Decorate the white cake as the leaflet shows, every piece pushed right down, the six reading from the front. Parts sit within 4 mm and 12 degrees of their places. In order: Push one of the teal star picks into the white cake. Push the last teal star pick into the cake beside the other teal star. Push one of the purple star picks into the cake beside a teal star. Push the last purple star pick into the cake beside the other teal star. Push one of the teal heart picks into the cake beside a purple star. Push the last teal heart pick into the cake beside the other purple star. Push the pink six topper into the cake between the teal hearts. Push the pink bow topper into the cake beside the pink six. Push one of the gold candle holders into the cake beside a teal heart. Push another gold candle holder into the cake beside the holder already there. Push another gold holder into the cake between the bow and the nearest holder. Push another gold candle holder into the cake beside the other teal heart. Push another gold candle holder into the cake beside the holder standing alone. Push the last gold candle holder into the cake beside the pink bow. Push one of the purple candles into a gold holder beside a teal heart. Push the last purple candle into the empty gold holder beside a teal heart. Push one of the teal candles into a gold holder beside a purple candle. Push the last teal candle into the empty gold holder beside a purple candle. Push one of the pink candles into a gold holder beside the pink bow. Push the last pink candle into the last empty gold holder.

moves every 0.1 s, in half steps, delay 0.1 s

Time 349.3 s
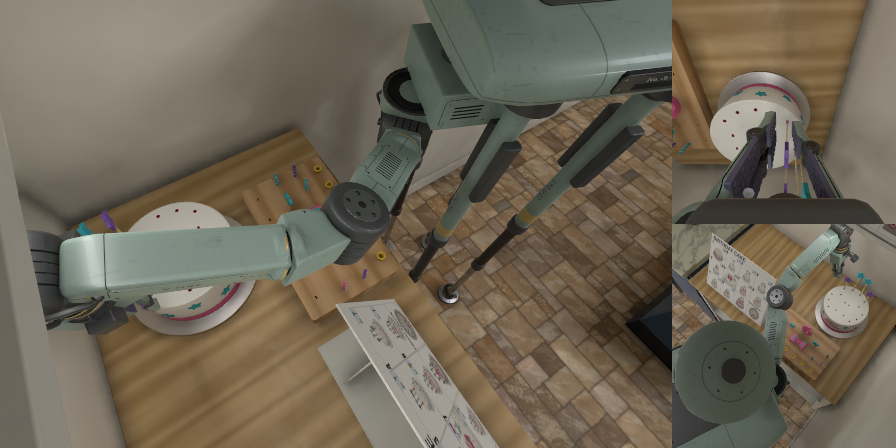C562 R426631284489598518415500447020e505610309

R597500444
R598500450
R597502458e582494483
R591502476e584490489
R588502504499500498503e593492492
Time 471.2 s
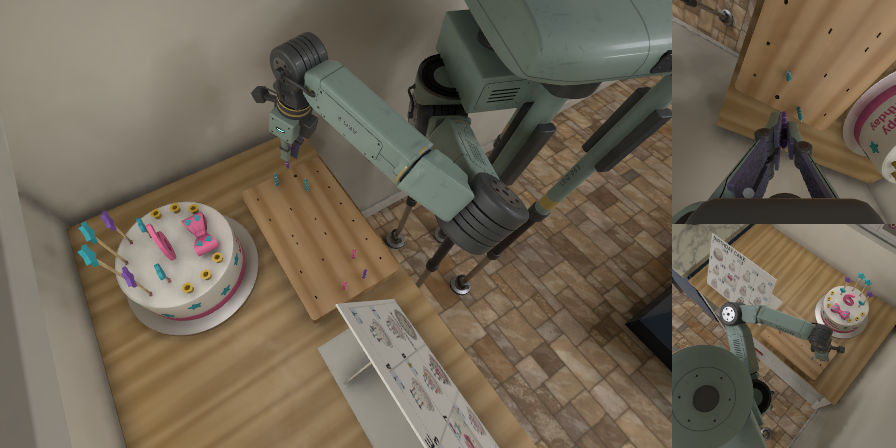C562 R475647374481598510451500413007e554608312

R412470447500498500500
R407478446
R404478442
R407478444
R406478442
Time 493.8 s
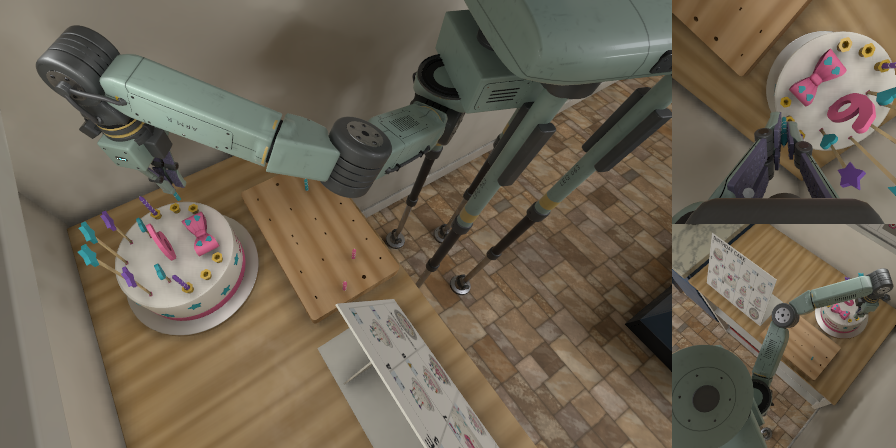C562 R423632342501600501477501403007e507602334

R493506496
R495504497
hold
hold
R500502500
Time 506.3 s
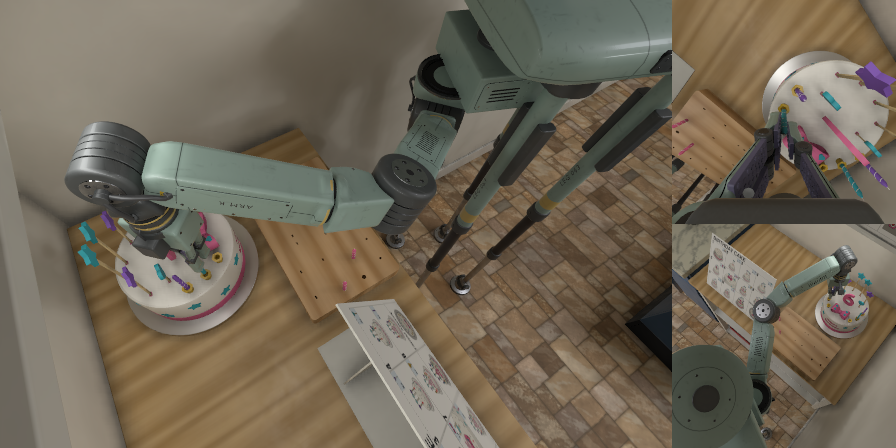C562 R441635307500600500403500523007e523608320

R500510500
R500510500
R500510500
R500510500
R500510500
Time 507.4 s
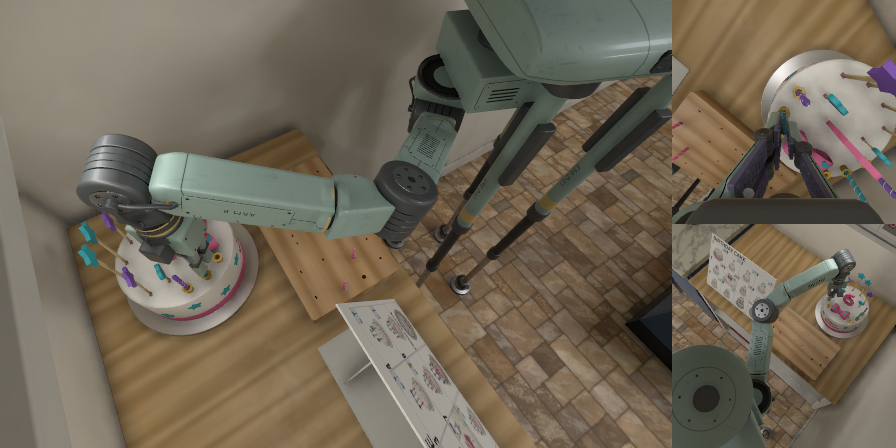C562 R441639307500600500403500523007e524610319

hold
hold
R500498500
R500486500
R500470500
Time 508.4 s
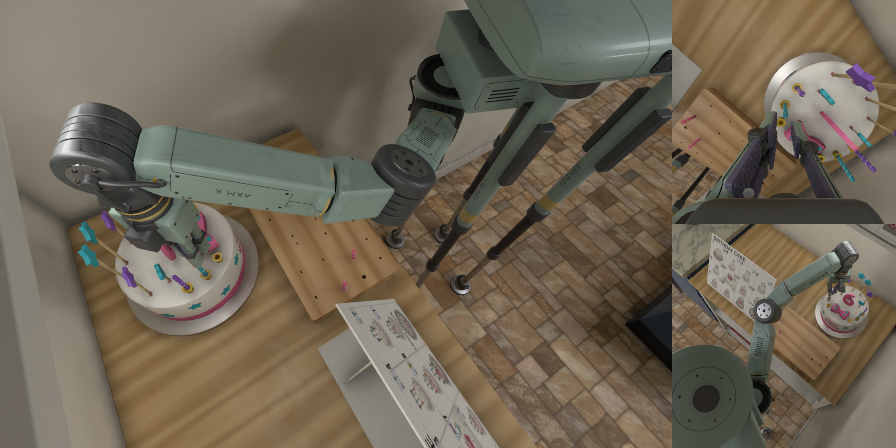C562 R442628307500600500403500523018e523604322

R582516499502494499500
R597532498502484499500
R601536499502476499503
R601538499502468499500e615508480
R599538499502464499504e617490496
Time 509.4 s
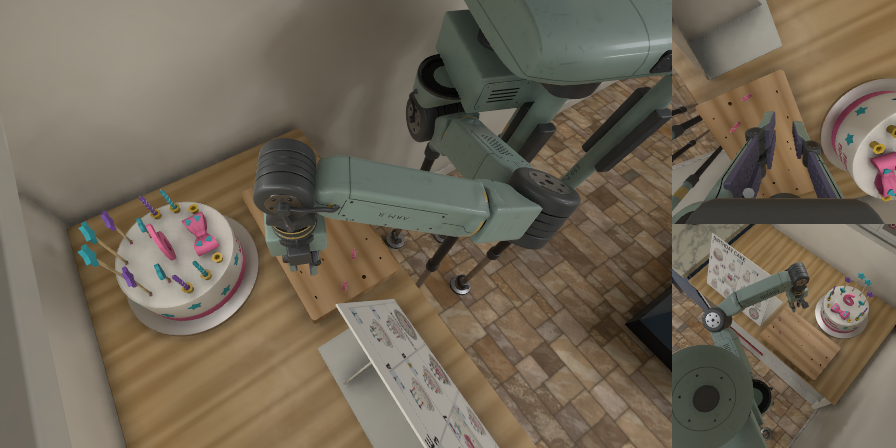C562 R489642307500600499402500482022e575607314

R562540500502490499500
R548534500
R533528500501498498500
R518520499
R510514499
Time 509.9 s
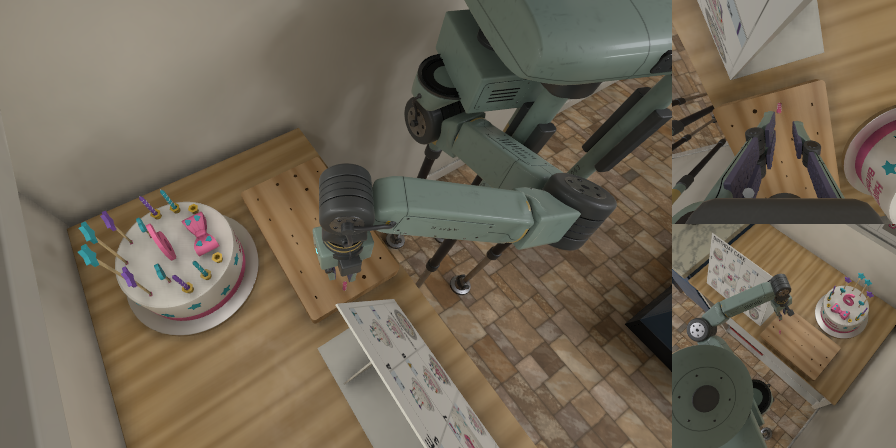C562 R504652306500600500404500472022e591614316

R504508501500500500500
R502506499
R502504499
hold
hold
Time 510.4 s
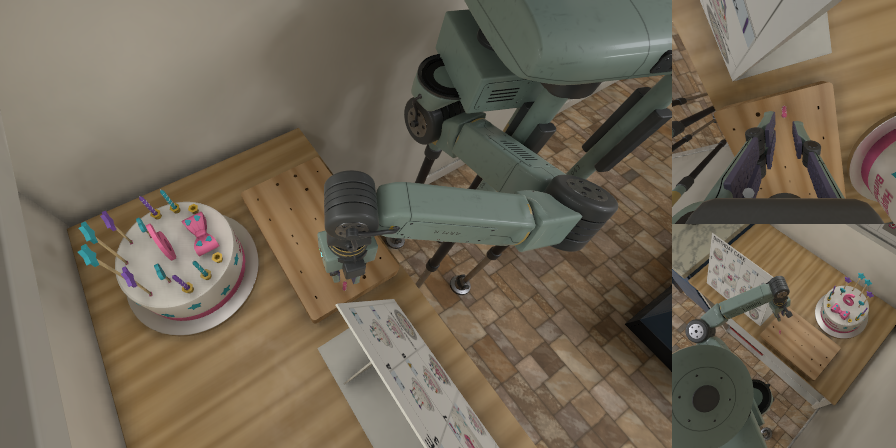C562 R505654306500600500404500472022e592615317

hold
R500516500
R500534500
R499546498
R498544499
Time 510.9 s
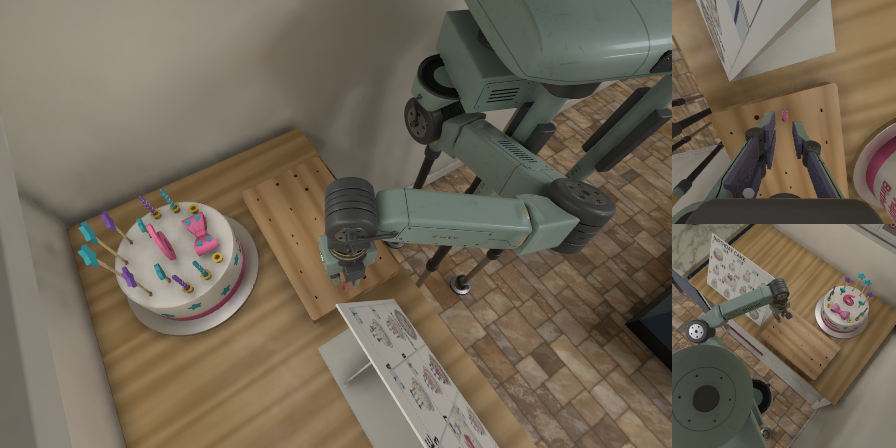C562 R506659306500600500404500472022e593617316

R500536500
R501524502
R500512500
R500506500
hold
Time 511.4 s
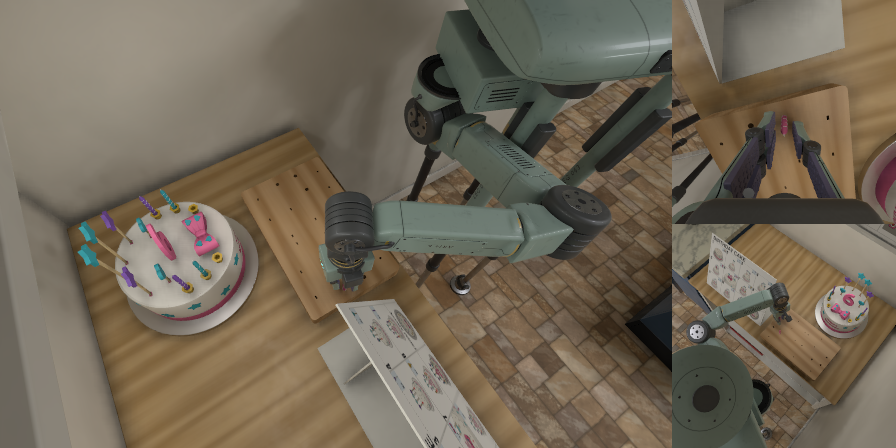C562 R505666306500600500404500472022e594621315

hold
R500500500500500500478
hold
hold
hold
hold
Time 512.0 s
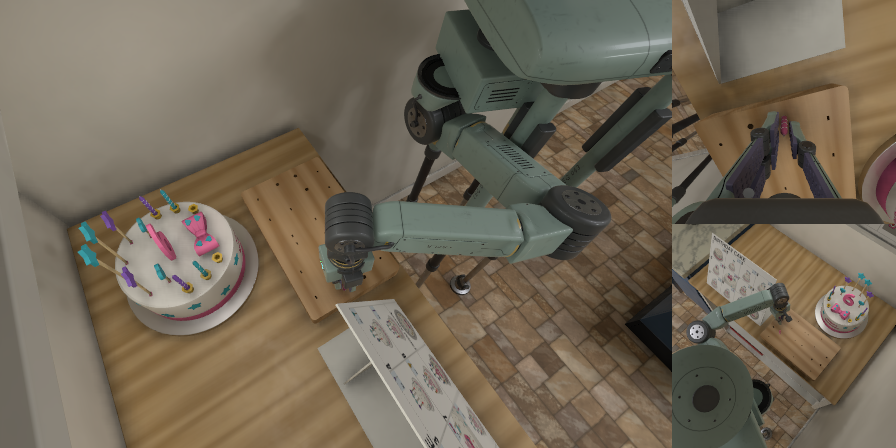C562 R505666306500600500404500472013e594621315

hold
hold
hold
hold
hold
R500486500
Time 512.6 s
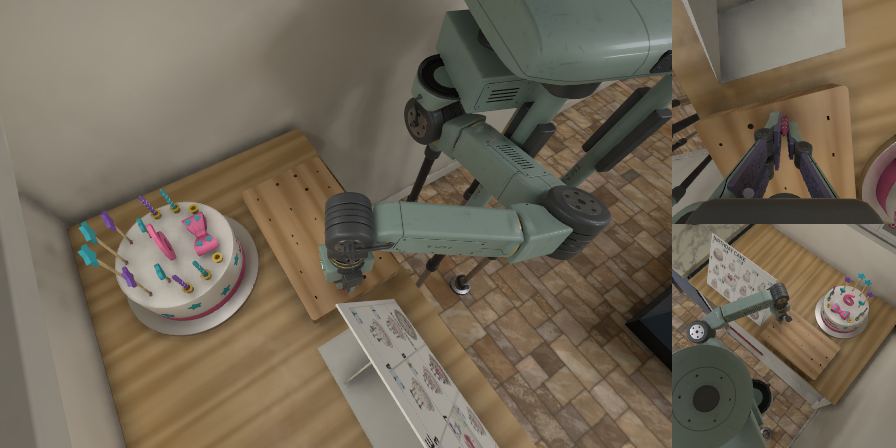C562 R505666306500600500404500472007e594621315

R500472500
R500458500
R498448501
R496438501
R488434503
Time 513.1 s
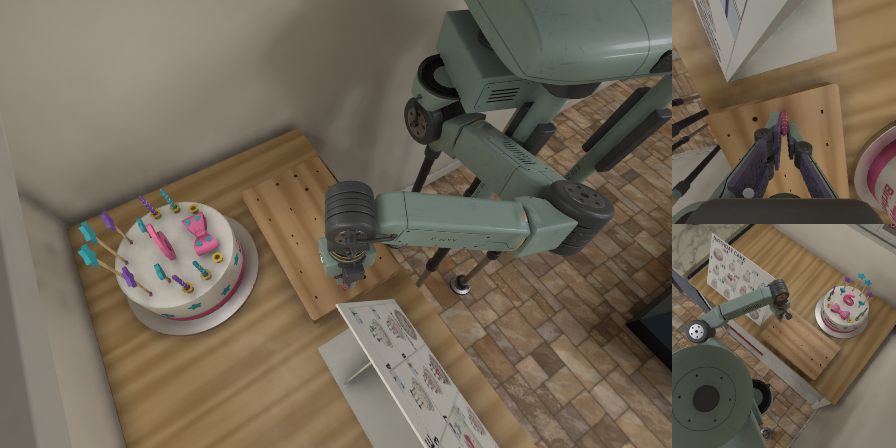C562 R505658306500600500404500472007e593617316

R466444511
R439458518
R415466524
R406468529e411464492
R402468530e406470496
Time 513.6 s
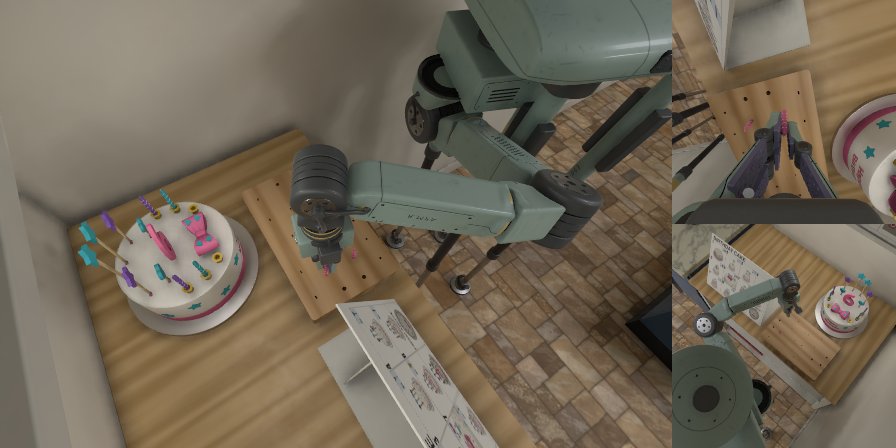C562 R496645309501600501404501472007e580608315

R398468531e400482495
R398470531e397486502
R398468531e397486508
R398466531499500502500e394492513
R398470531
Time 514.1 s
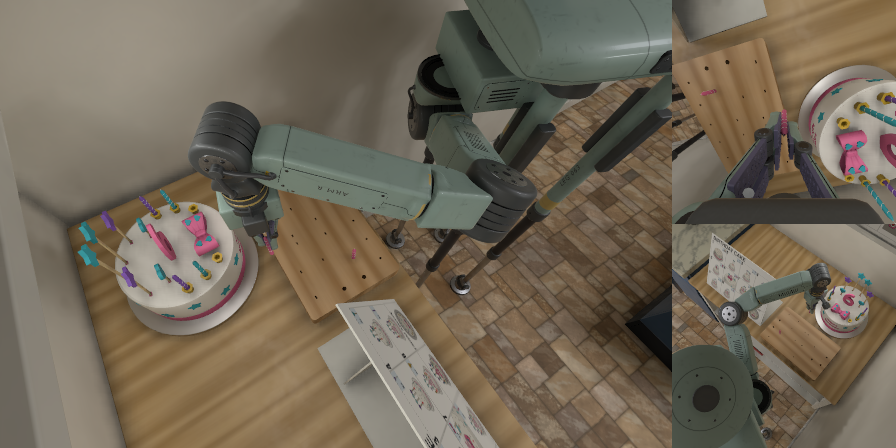C562 R467636318501600501404501472007e552603315

R399474534
R398476539
R408486545
R416496551
R433504553
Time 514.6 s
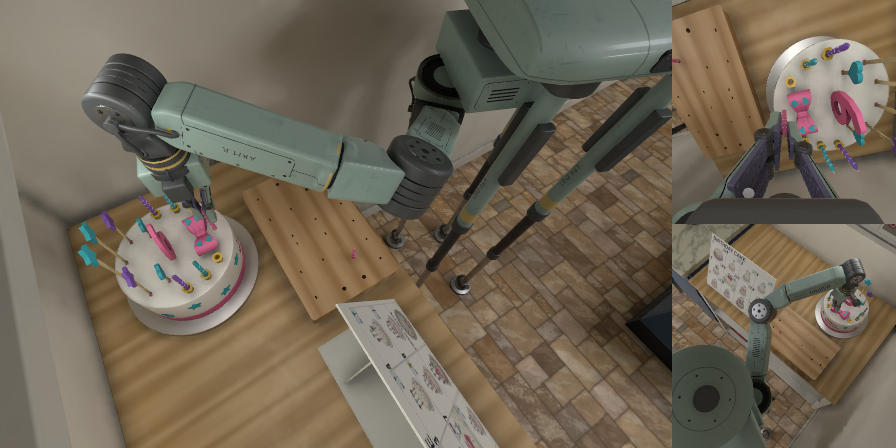C562 R441629328501600501404501472007e525600323

R449508549
R466510538
R478512528
R486512518
R492510510
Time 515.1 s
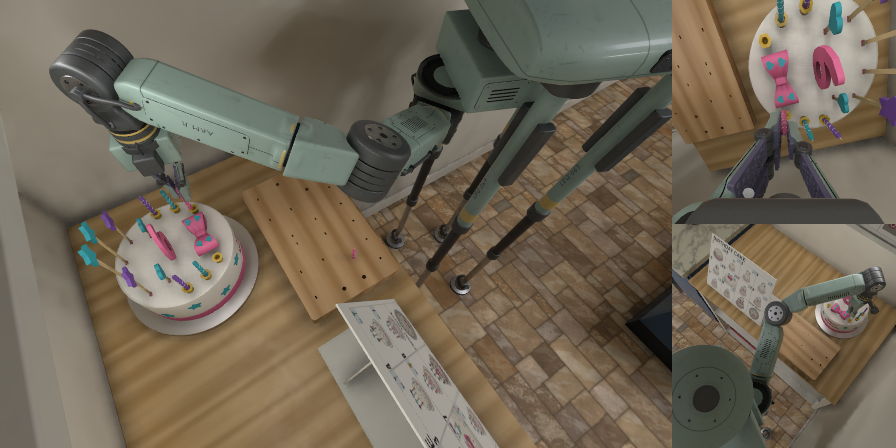C562 R429631339500600500404500472007e513600330

R497508505
hold
R501502502
R499502502
R498502501
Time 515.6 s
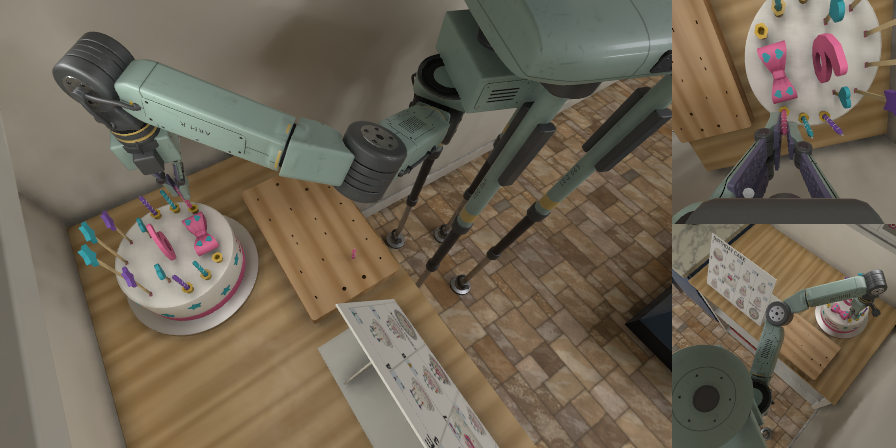C562 R428633341500600500404500472007e512601330

hold
hold
hold
R501500502
R500502506
R499504511
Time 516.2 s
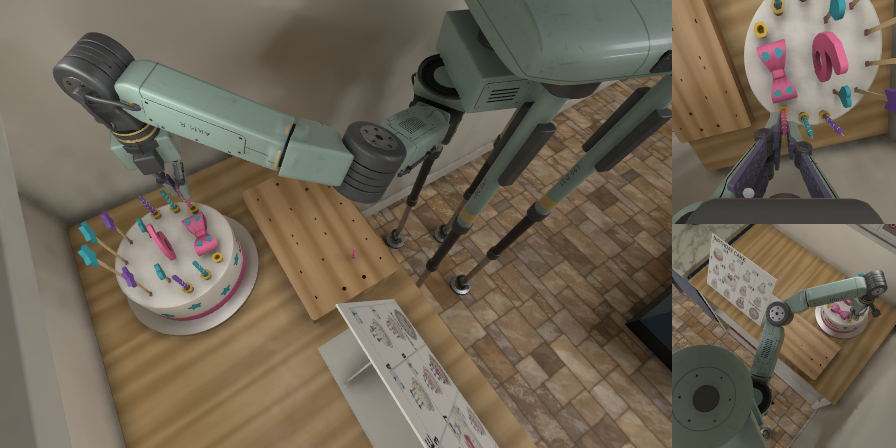C562 R427633341500600500404500472007e512601330

R498508509
R499510504
R500510500
R500510500
R500510500
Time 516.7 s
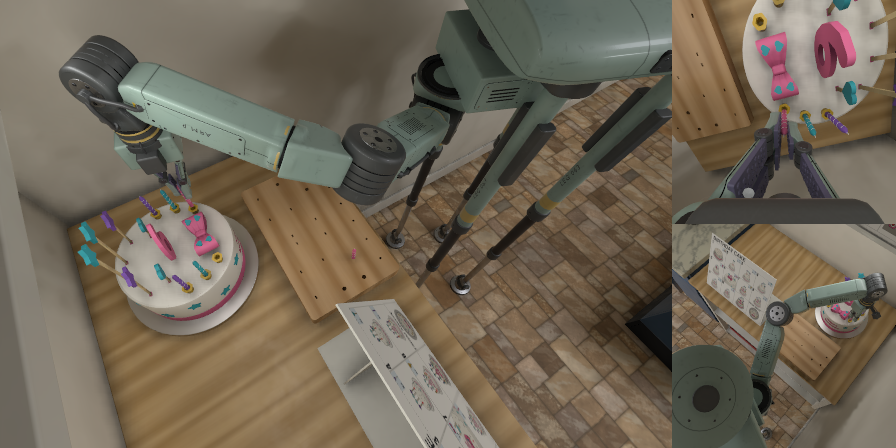C562 R427635343500600500404500472007e512602330

R500510500
R500510500
R500510500
R500510500
R500512500
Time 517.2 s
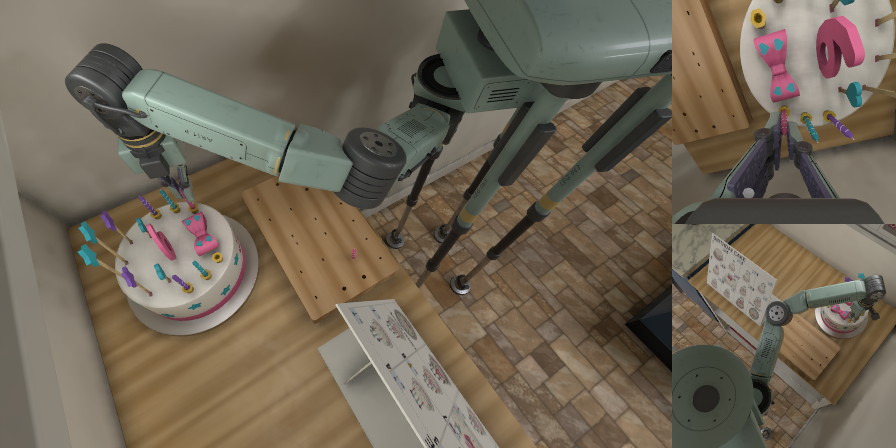C562 R427638343500600500404500472007e512603329

R500508500
hold
hold
hold
R500500500500500500511
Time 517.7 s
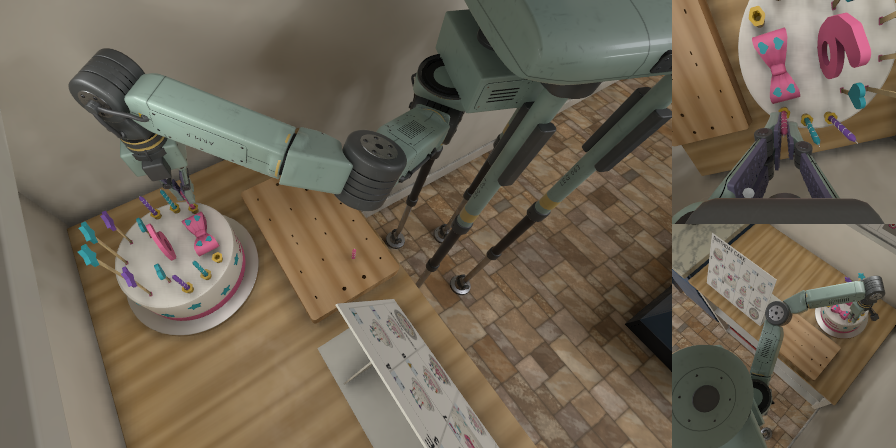C562 R427639343500600500404500472007e513604328

hold
hold
hold
R500498500
R500482500
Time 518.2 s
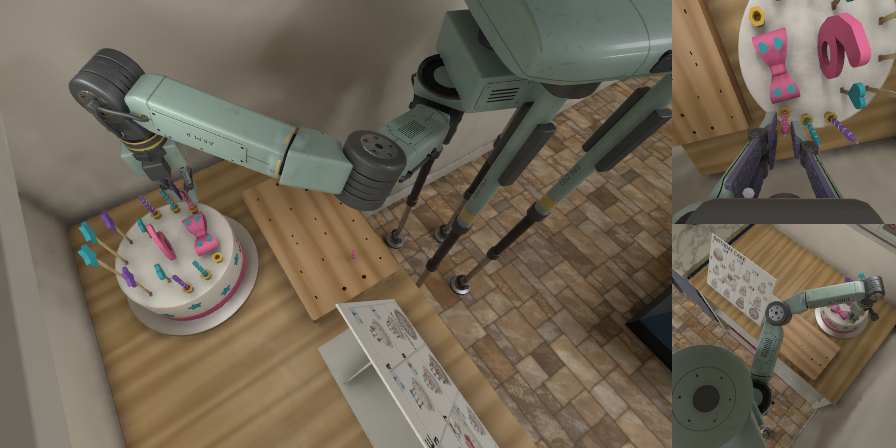C562 R427639343500600500404500472018e513604328

R501462502
R502444501
R510440497
R525454493
R547476490
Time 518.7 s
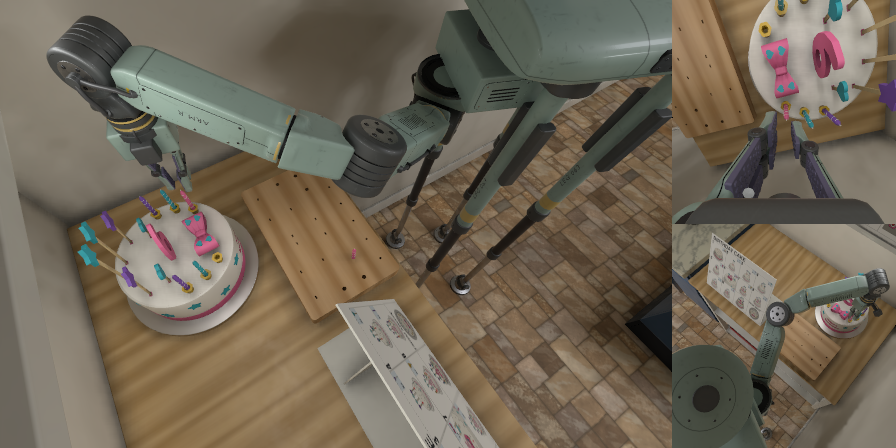C562 R429628342500600500404500472018e512599331

R574500483500498500500
R593518478500496500500
R601530476500492500500
R604536477501490498503
R606540477501488498503
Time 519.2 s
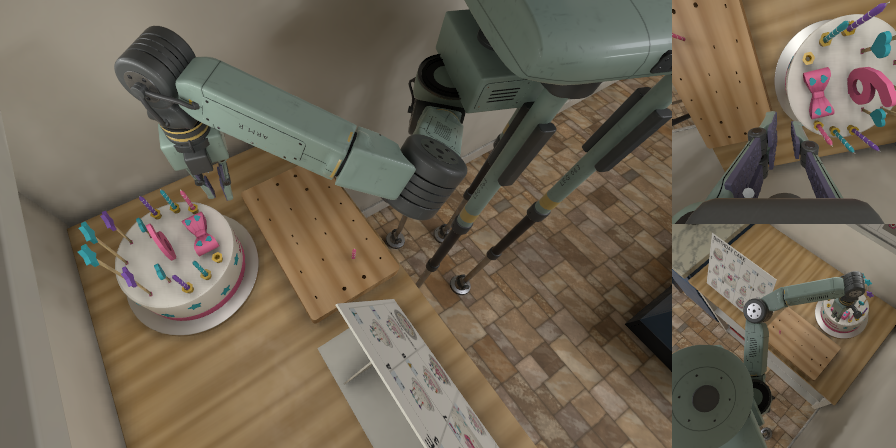C562 R450630338499600499405499468018e531599321

R604538477501486498500
R604538477501486498500
R606538477502486499500
R607538476502486499500e612522494
R605538475501486498500
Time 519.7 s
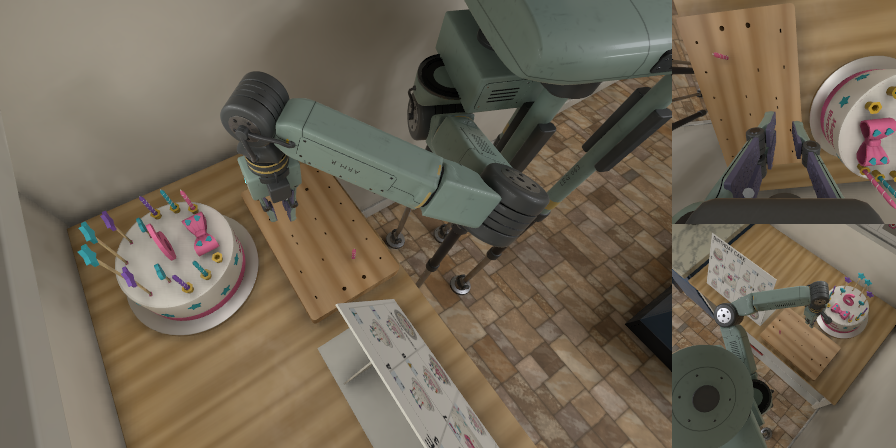C562 R478640331499600499410499457021e560604314

R604536477501488498500
R600536478501490498500
R586532480501492498500
R572528483501494498500e579508525
R551524489e561488529
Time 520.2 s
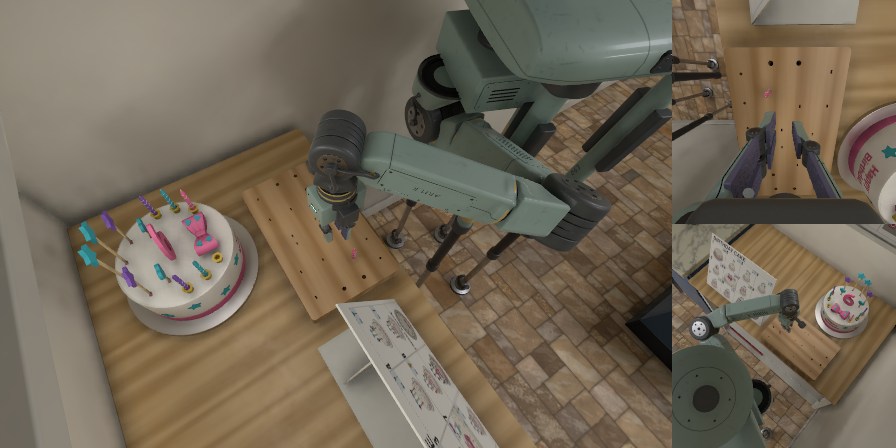C562 R503649326499600500414499449021e588613315

R537520492e543492522
R521516494
R512512497
R506508498
R504506499
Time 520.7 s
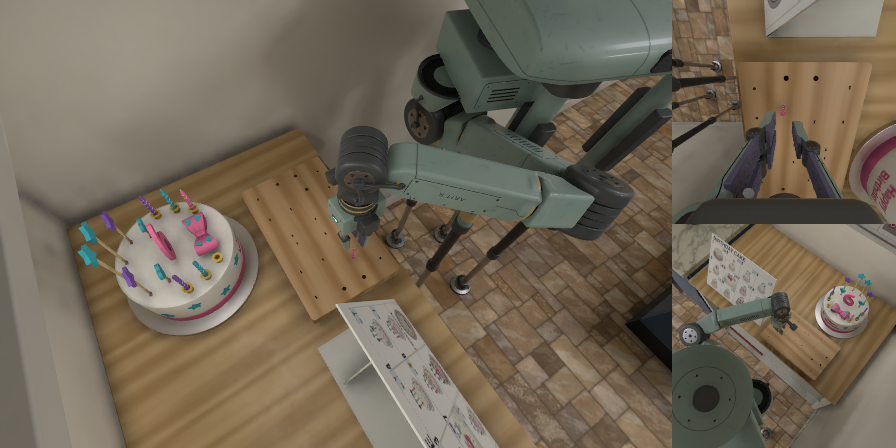C562 R510654324500600500415500448021e598612320

hold
R502502499
hold
hold
R500504500
R498518501
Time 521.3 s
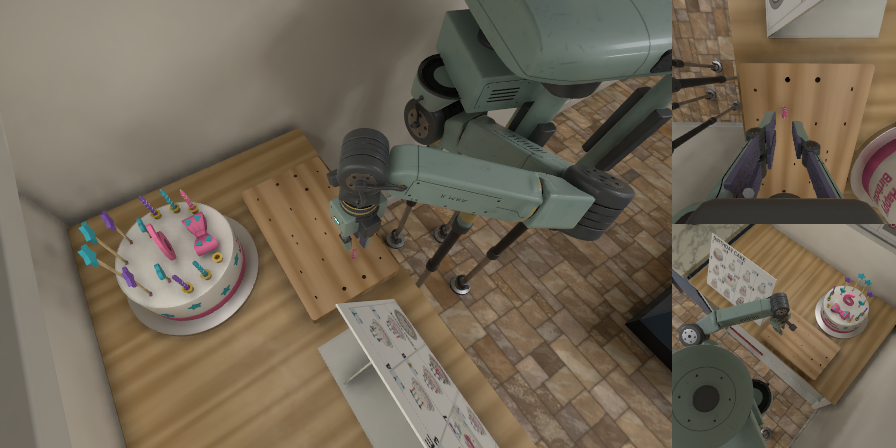C562 R510654324500600500415500448021e598613320

R498532501
R498542501
R500544500
R500536500
R500522500
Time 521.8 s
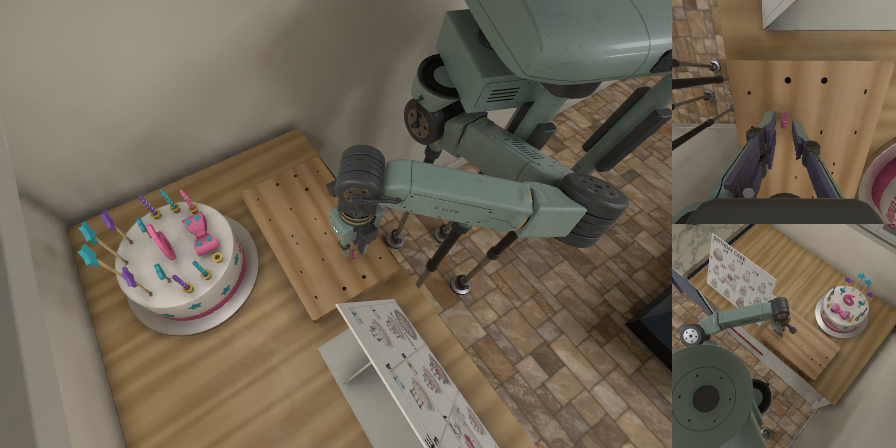C562 R510663324500600500415501448021e599617319

R500512500
hold
R500502500
R500502500500500500479
hold
hold
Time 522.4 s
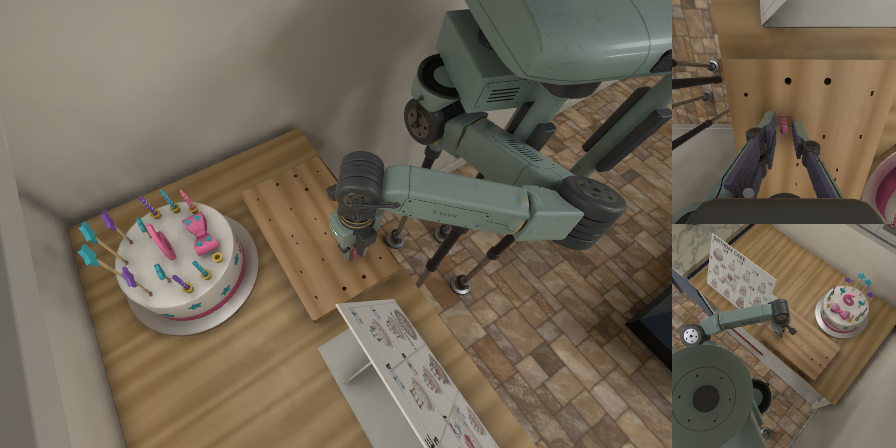C562 R510666324500600500415500448021e599619319

hold
hold
hold
hold
hold
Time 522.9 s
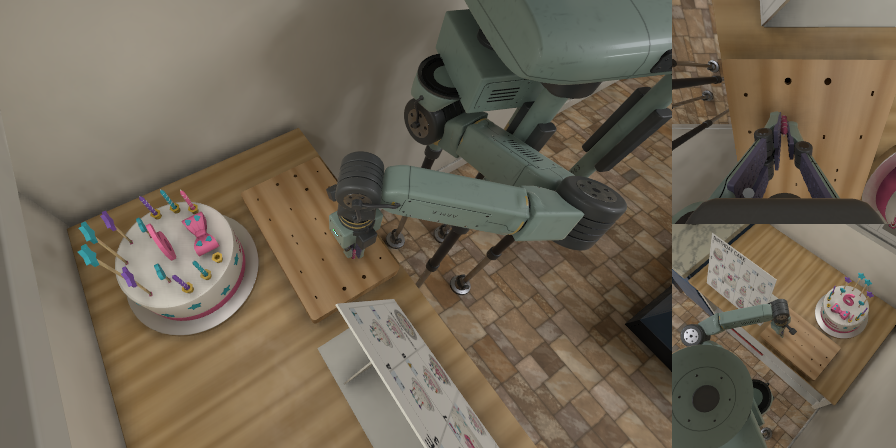C562 R510666324500600500415500448007e599619319

hold
hold
R500486500
R500472500
R500456500
R498448501
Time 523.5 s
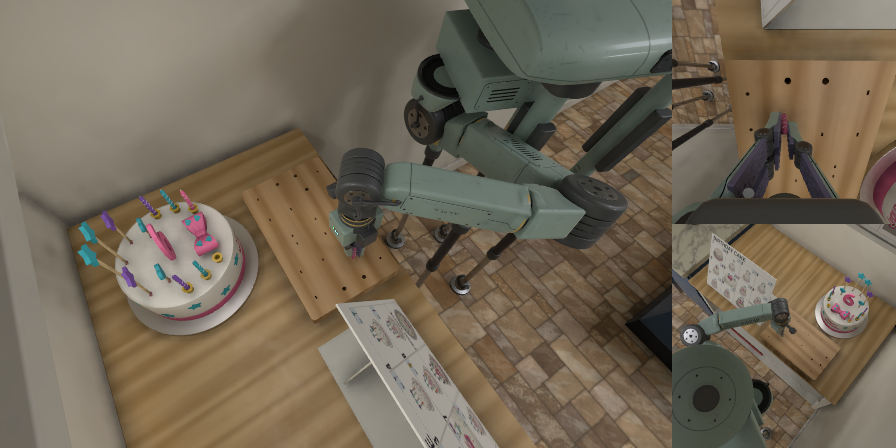C562 R510663324500600500415500448007e599617319

R496438499
R487434497
R461444494500500500500
R433458490e435462488
R412470486
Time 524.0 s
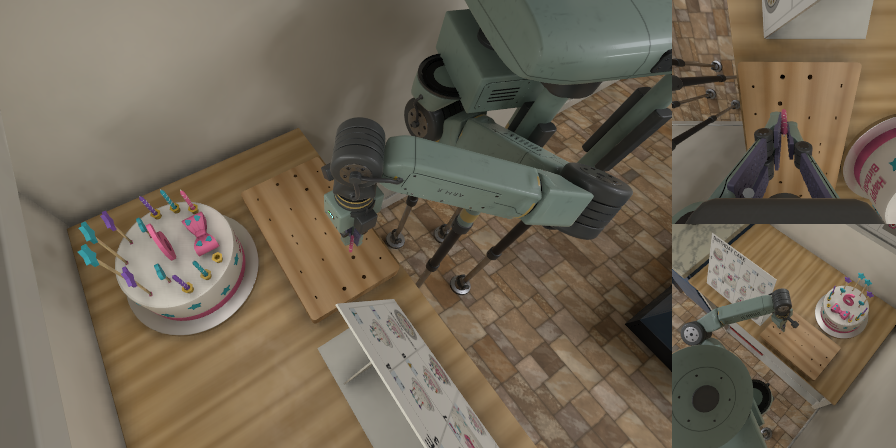C562 R507648323500600500415500448007e594610319

R399472485e399480477
R393472485e391488479
R393474485e390498483
R392474483e390498491
R392474483e391492502
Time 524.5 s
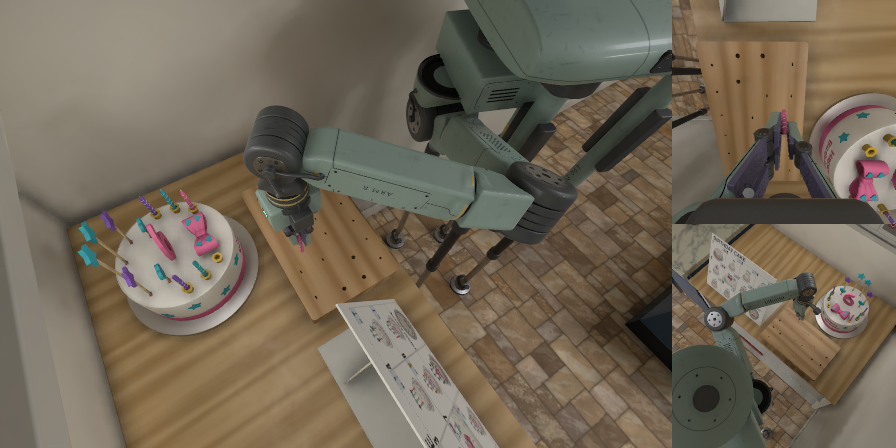C562 R481640320501600501415501448007e567604314

R397474484
R399474485
R412478488
R429484490497498503500
R450492490
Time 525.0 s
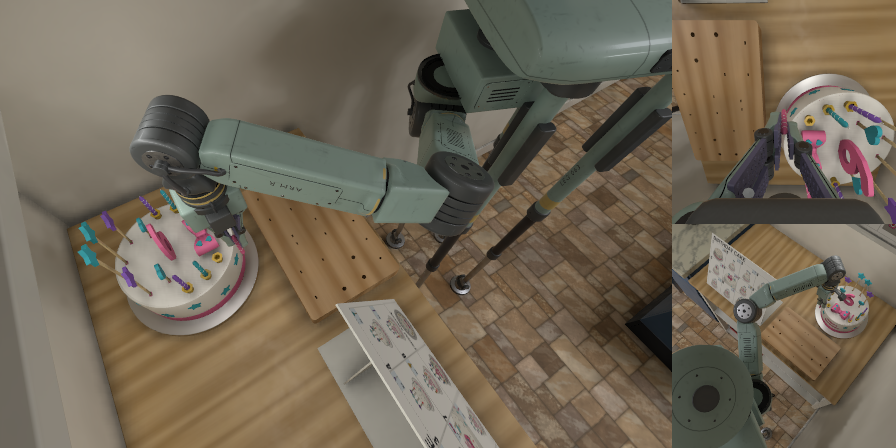C562 R456634316501600501415502448007e539602317

R463498491
R476504494
R485506498
R493506498
R496504499
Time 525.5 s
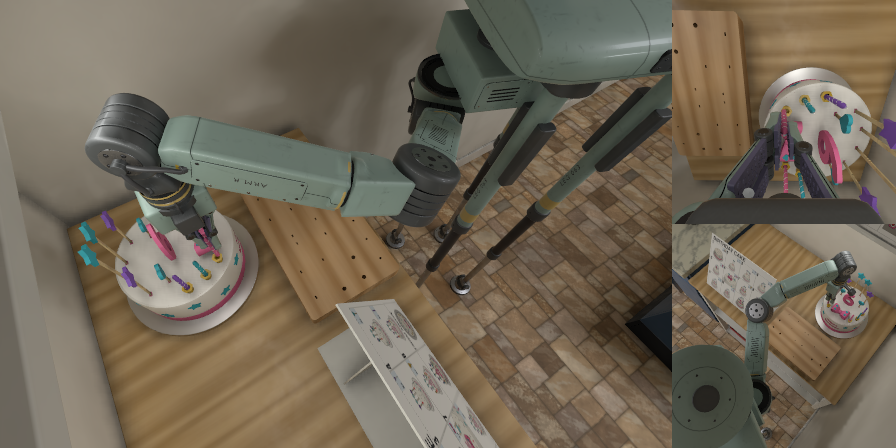C562 R445633314500600500415500447007e530602320

hold
R498502501
hold
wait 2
R498500501
R495502503
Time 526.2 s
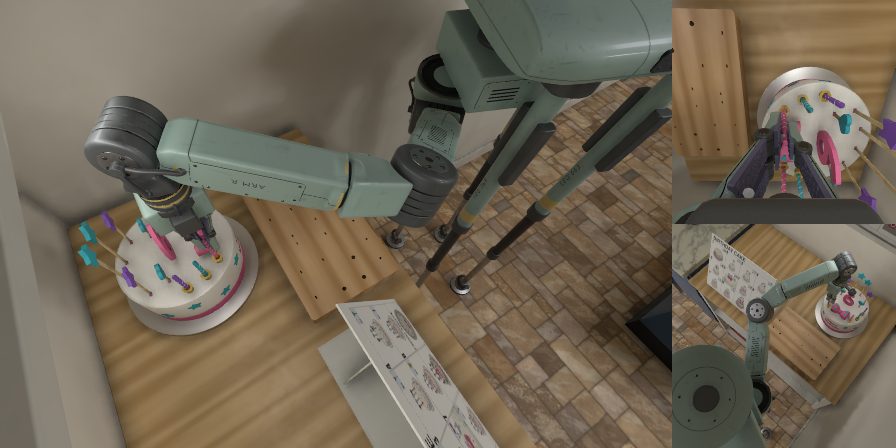C562 R444633314500600500415500447007e529602320

R493506506
R495508505
R499510502
R500510500
R500510500
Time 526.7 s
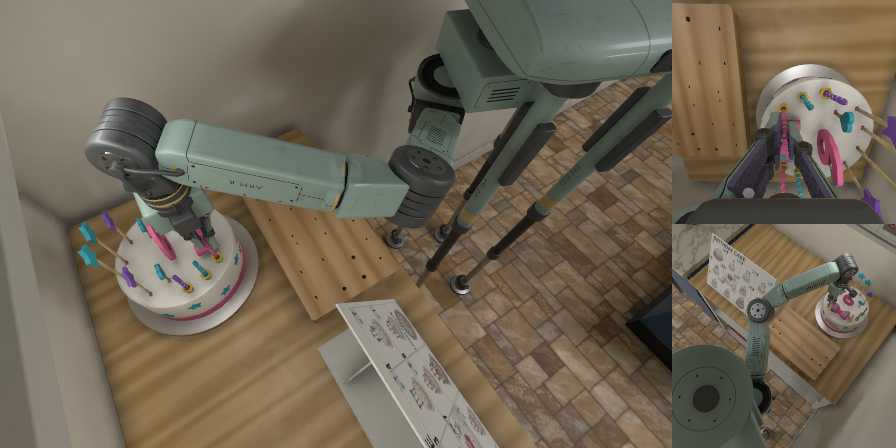C562 R443635315500600500415500447007e529603320

R500510500
R500510500
R500510500
R502510499
R502510499
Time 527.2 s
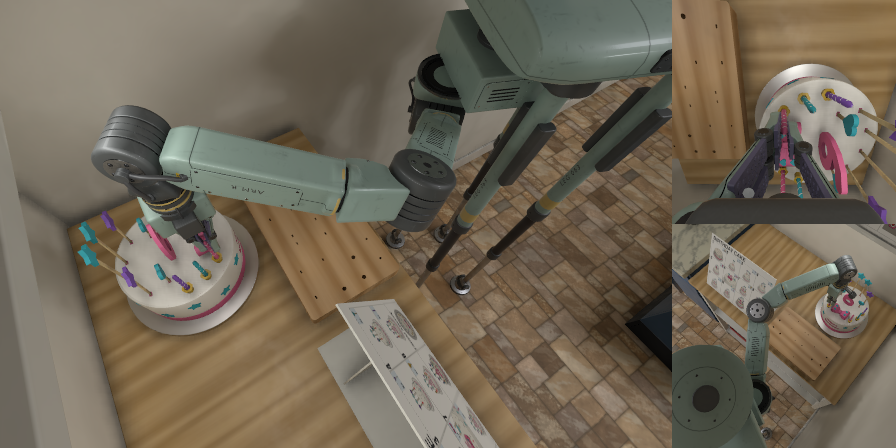C562 R443638315500600500415500447007e529604319

R500510500
hold
R500502500
hold
hold
R500500500500500500511
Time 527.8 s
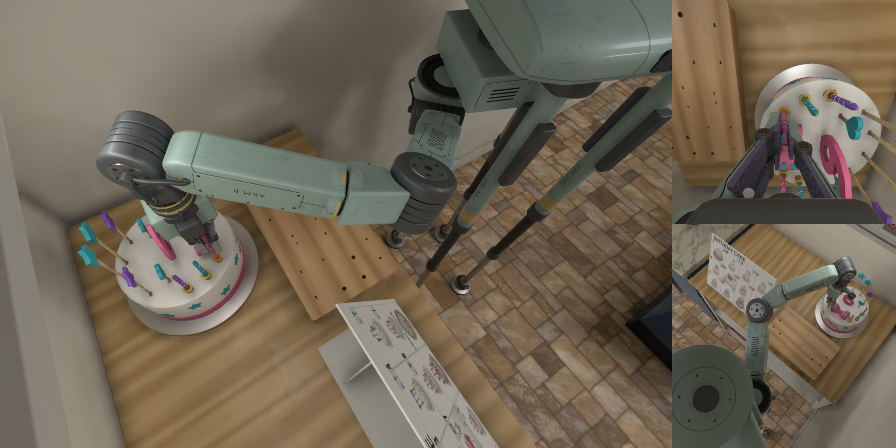C562 R443639315500600500415500447007e530605319

hold
hold
hold
hold
hold
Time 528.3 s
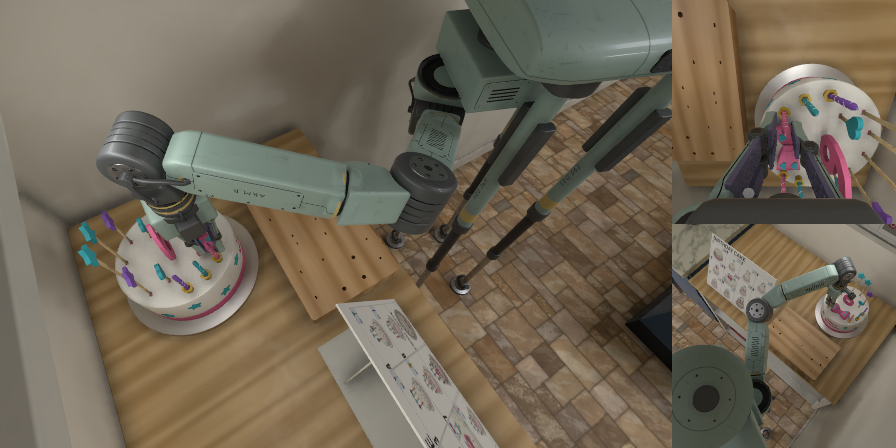C562 R443639315500600500415500447018e530605319

R500492500
R500476500
R502458499
R504446499
R514446498
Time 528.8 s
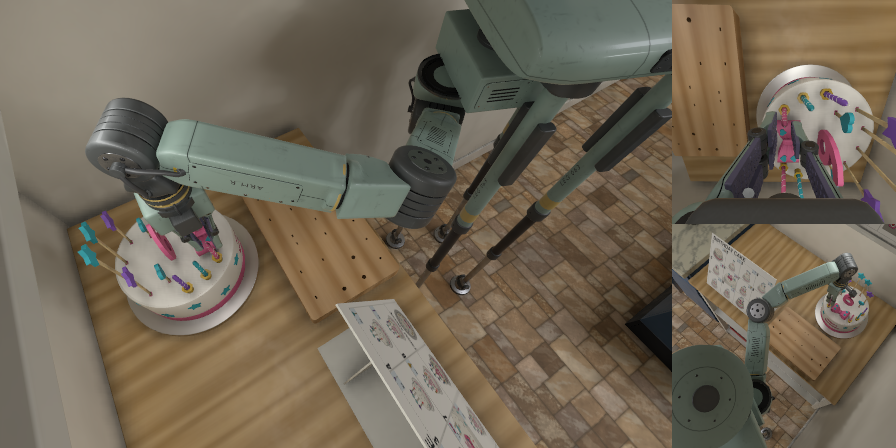C562 R444633315500600500415500447018e529603320

R534460495
R557478489
R577494486
R581504485502500499532
R573508487e567516479
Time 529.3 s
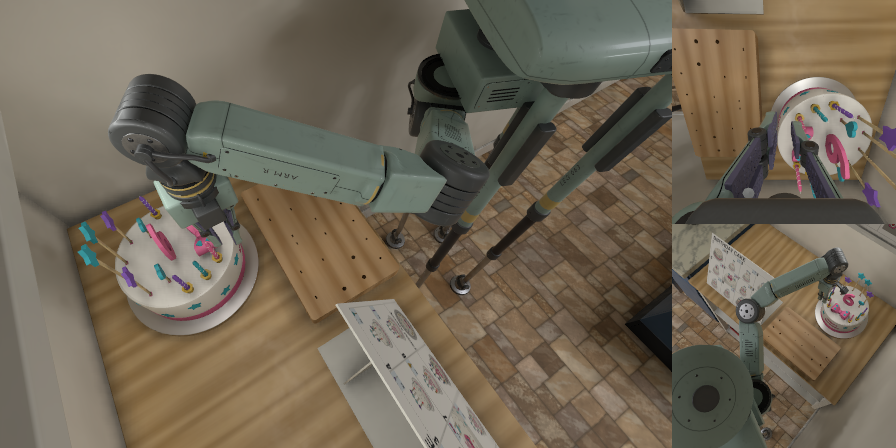C562 R457626313499600499415499447018e538599319

R557508489e549518483
R542506493
R530504494
R520502497e511512493
R510500497e502514493
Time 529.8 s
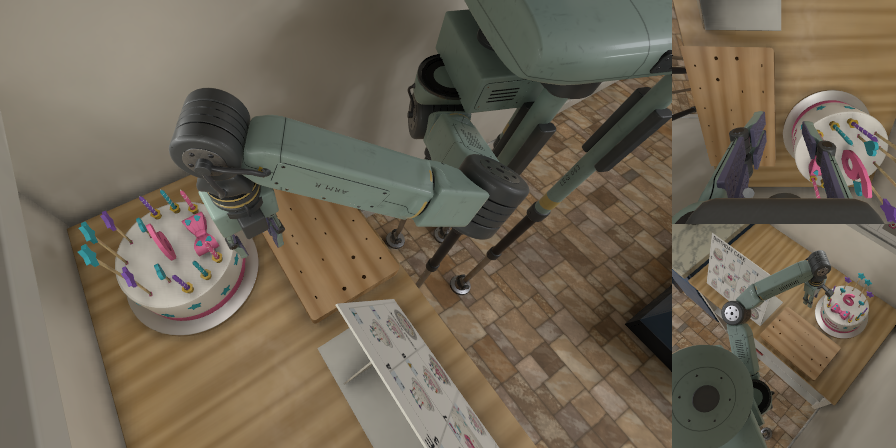C562 R469627311499600500415499447047e552602315

R506502498
hold
R504500501
hold
R502500499
